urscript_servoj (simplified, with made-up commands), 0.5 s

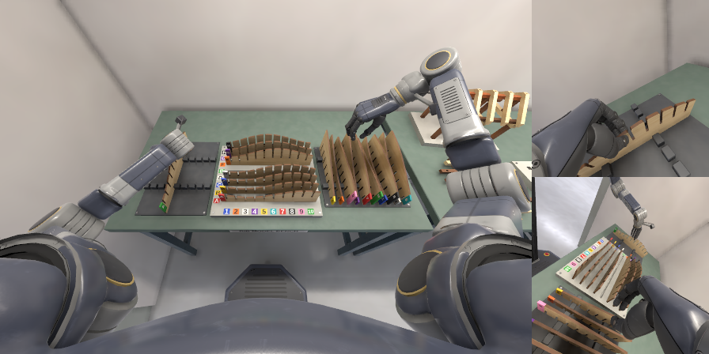R joints 46 76 -58 52 97 -103 -83, 544 -310 236, 0 0 -100, 0 100 0, 16, tips 15 32 124, 24 62 125, 6 63 125, -9 40 66, -22 39 59. L joints 55 58 -89 87 12 -95 121, 547 382 103, 32 7 -95, -8 -99 -10, 1, tips 15 -38 124, 22 -55 126, 4 -54 125, -12 -52 123, -28 -50 109. Torso joints 672. Base. Head 0 57. Camera 104 1 664, 54 0 -84, 0 -100 0
right: servoj([0.8087, 1.3348, -1.0196, 0.9144, 1.6964, -1.7962, -1.4399])
right: rq_move(213)
right: set_thumb([0.015, 0.032, 0.124])
right: set_index([0.024, 0.062, 0.125])
right: set_middle([0.006, 0.063, 0.125])
right: set_ring([-0.009, 0.040, 0.066])
right: set_little([-0.022, 0.039, 0.059])
left: servoj([0.9584, 1.0158, -1.5583, 1.5205, 0.2133, -1.6526, 2.1151])
left: rq_move(253)
left: set_thumb([0.015, -0.038, 0.124])
left: set_index([0.022, -0.055, 0.126])
left: set_middle([0.004, -0.054, 0.125])
left: set_ring([-0.012, -0.052, 0.123])
left: set_little([-0.028, -0.050, 0.109])
set_torso([0.672])
set_base([0.000, 0.000, 0.0000])
set_head([0.0014, 0.9997])

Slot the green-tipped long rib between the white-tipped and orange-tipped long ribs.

right: servoj([0.8099, 1.3341, -1.0196, 0.9172, 1.6964, -1.7960, -1.4389])
right: rq_move(212)
right: set_thumb([0.015, 0.031, 0.124])
right: set_middle([0.006, 0.062, 0.125])
right: set_little([-0.021, 0.039, 0.060])
left: servoj([0.9532, 1.1276, -1.4749, 1.6363, 0.2802, -1.7735, 2.0378])
left: rq_move(255)
left: set_thumb([0.017, -0.057, 0.116])
left: set_index([0.020, -0.043, 0.122])
left: set_middle([0.004, -0.049, 0.123])
left: set_ring([-0.012, -0.048, 0.120])
left: set_little([-0.027, -0.051, 0.109])
set_base([0.000, 0.000, -0.0001])
